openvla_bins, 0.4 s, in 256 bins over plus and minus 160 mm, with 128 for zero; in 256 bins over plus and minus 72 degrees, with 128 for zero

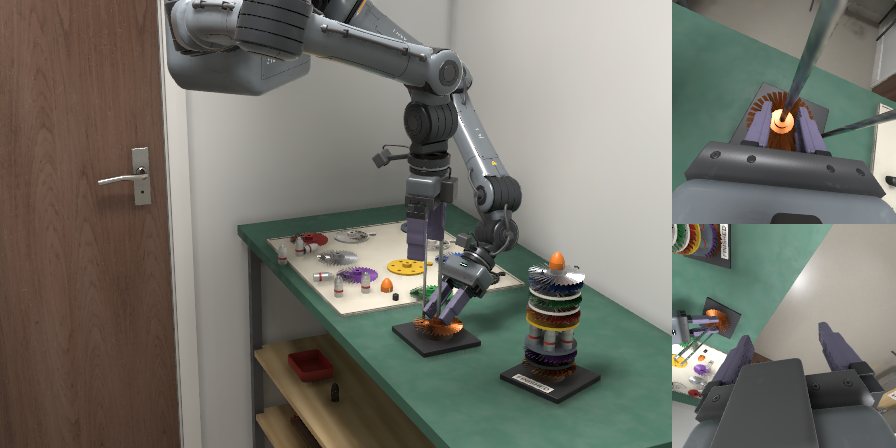R 149 31 1677, 0 94 33, -38 30 -87, 94. L 203 179 2013, -60 76 -25, -63 -26 73, 34. Base. Camera 893, 0 -94 -33

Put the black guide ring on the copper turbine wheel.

128 128 128 128 128 128 255 157 100 160 128 120 125 93 128 128 128
